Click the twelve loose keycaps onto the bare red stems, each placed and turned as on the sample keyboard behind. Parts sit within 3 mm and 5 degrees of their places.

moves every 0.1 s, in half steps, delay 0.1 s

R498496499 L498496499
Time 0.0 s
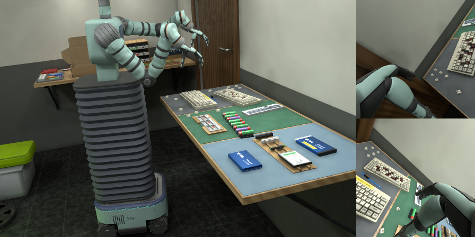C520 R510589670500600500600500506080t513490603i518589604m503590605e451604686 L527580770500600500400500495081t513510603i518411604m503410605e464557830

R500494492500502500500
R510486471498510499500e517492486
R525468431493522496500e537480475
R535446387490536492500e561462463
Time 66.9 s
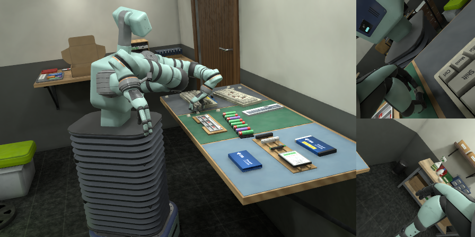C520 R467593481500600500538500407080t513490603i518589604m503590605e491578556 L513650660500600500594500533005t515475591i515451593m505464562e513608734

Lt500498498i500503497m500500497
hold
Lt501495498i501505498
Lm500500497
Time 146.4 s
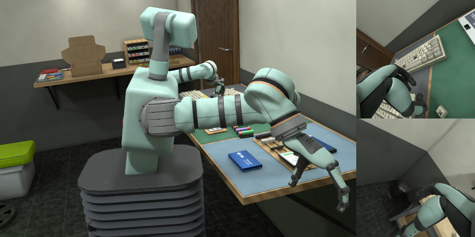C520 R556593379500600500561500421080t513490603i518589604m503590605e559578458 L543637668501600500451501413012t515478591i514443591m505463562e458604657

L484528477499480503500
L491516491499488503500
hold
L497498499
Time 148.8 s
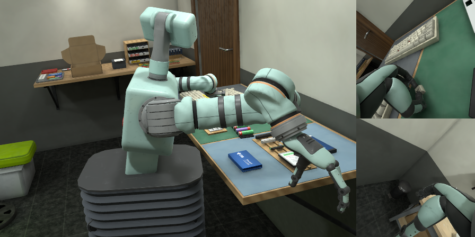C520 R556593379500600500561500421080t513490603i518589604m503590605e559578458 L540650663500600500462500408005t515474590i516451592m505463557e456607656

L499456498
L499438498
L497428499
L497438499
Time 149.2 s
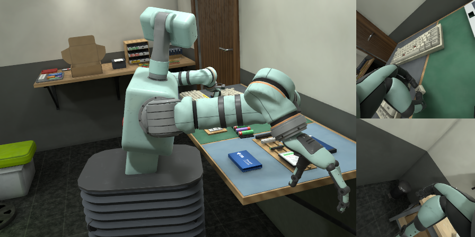C520 R556593379500600500561500421080t513490603i518589604m503590605e559578458 L540640663500600500462500408005t515474591i516451592m505463556e457603657

L499458498
L499478498
hold
L497496499
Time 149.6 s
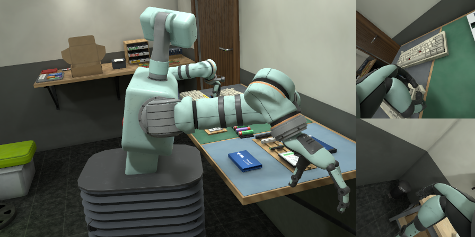C520 R556593379500600500561500421080t513490603i518589604m503590605e559578458 L540633663500600500462500408005t515474591i516451592m505463556e458598658

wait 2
B498506496
B493516490
B489527484
B485538479
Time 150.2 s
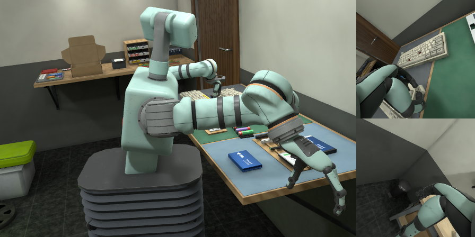C520 R553594379500600500560501420080t513490603i518589604m503590605e557578460 L541632664499600501460500408005t515474591i516451592m505463556e458598661

B481547474
B479552469
B478557466
B477559466
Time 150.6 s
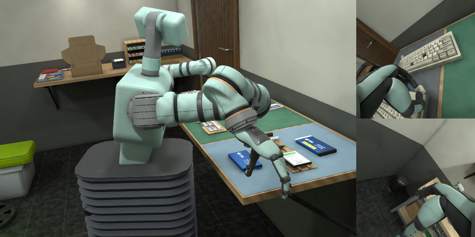C520 R533593393500600500553500415080t513490603i518589604m503590605e544578472 L543633678500600500453500412005t515474591i516451592m505463556e461598680

B477558466
B479556467
B480552470
B482544475
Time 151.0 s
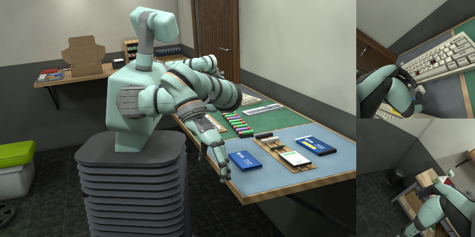C520 R509593412500600500544500410080t513490603i518589604m503590605e528578489 L549633694500600500444500417005t515474591i516451592m505463556e468598705

B486535479
B490525485
B494514492
hold
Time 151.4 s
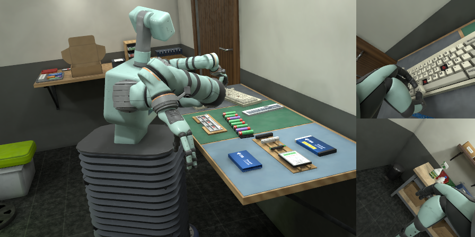C520 R495593426500600500538500407080t513490603i518589604m503590605e518578501 L554633705500600500439500421005t515474591i516451592m505463556e474597721

hold
hold
hold
L497498506499500499500
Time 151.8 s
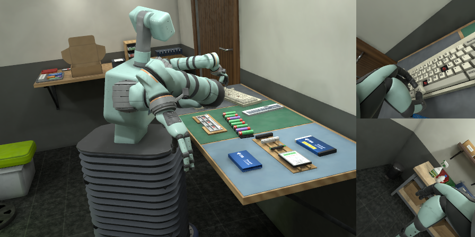C520 R494594425500600500538500407080t513490603i518589604m503590605e518578501 L554633704499600500439500421005t515474591i516451592m505463556e473598721

L497498503
hold
hold
L504496496500516500500
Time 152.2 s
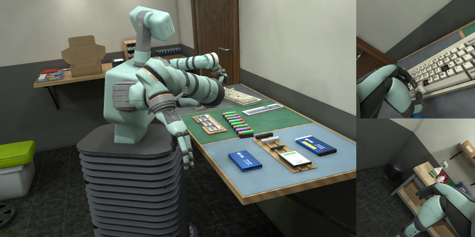C520 R494593426500600500538500407080t513490603i518589604m503590605e519578502 L554633705500600500439500421005t515474591i516451592m505463556e473598721

L512496495500532500500
L517498495500546500500
L519500494500556500500
L523500493501558499500
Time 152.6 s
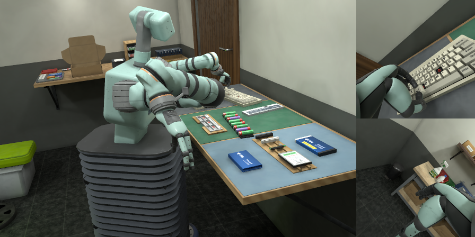C520 R494593426500600500538500407080t513490603i518589604m503590605e519578502 L556633704499600500423499436005t515474591i516451592m505463556e471604720

L525500491501558499500
L527502491500560500500
L529502490499560499500e520530490
L529504490499560499500e526528490
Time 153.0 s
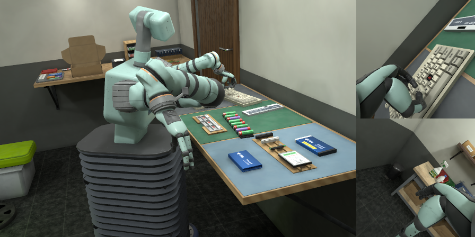C520 R494593426500600500538500407080t513490603i518589604m503590605e519578502 L562634702499600500403499476005t515474591i516451592m505463556e472611718

L527506491501560499500e530518492
L525508491501558499500e531512493
L522510491500558500500e534510493
L516510494500560500500e539508492
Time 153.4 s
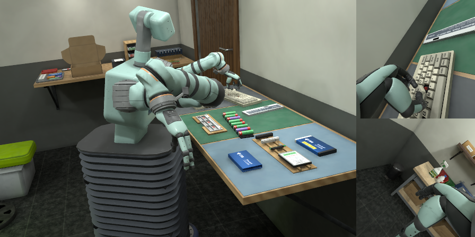C520 R494593426500600500538500407080t513490603i518589604m503590605e519578502 L569636700500600500402500521005t515474591i516451592m505463556e478615716

L513510496500560500500e539506492
L510510496501560499500
L507510496501558499500
L503508497500554500500
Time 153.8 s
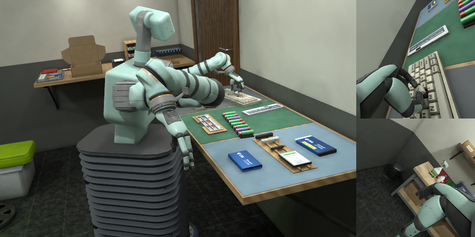C520 R494593426500600500538500407080t513490603i518589604m503590605e519578502 L572639699500600500422500562005t515474591i516451592m505463556e486616715

L501506499500548500500
L500504500500538500500
L499504499500528500500
L497502497501516499500
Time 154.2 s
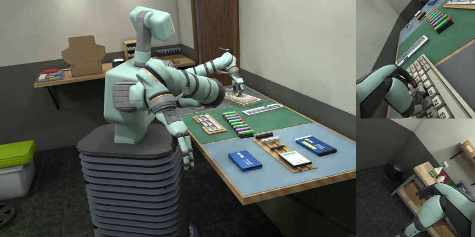C520 R494593426500600500538500407080t513490603i518589604m503590605e519578502 L573642699500600500449500586005t515474591i516451592m505463556e494614714

hold
L497496500
hold
hold
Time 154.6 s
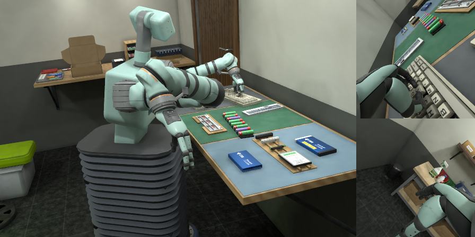C520 R494593426500600500538500407080t513490603i518589604m503590605e519578502 L573642699500600500455500589005t515474591i516451592m505463556e495614713

L499502499
L500506497
L500506497
L497504497t501497499i500503499
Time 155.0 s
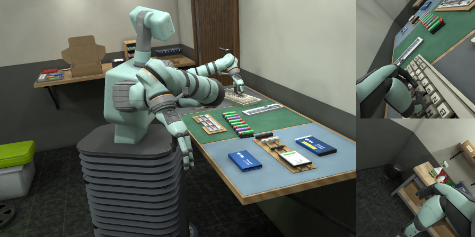C520 R494593426500600500538500407080t513490603i518589604m503590605e519578502 L574644699500600500455500589005t515474591i516451592m505463556e495614713

L496502498t500499500i500501500
Lt500501500i500499500
Lt500502500i500498500
Lt500503500i500497500
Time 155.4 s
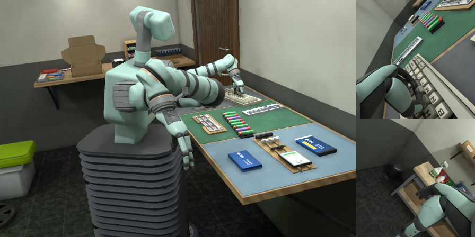C520 R494593426500600500538500407080t513490603i518589604m503590605e519578502 L574645699500600500455500589005t515474591i515450592m505463556e495615713

Lt500502500i500496500m500500502
Lt499500500m500500504
Li499498500
Lt500499500m500500502
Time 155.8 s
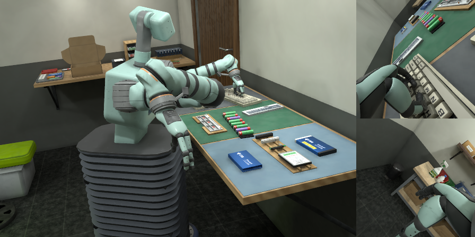C520 R494593426500600500538500407080t513490603i518589604m503590605e519578502 L574645699500600500455500589009t515476591i515446592m505464558e495615713

hold
hold
L497496500500496500500
L496498501500492500500t500497500i501503500m500500503
Lt500495500i501505500
